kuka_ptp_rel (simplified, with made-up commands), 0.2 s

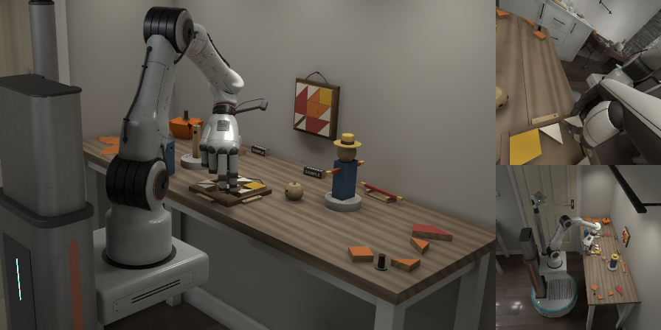R joints -25 21 103 -48 113 128, 452 120 856, 0 0 -100, -73 -68 1, 20, tips 21 45 176, 34 86 178, 8 88 177, -15 61 79, -31 60 72. Torso joints 403. Base. Camera -748 -1154 1499, 67 67 -32, 71 -70 3

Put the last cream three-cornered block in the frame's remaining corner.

PTP_REL {A1 -0.06, A2 0.22, A3 0.14, A4 -0.29, A5 -0.56, A6 -0.36}
GRIP(5.9)
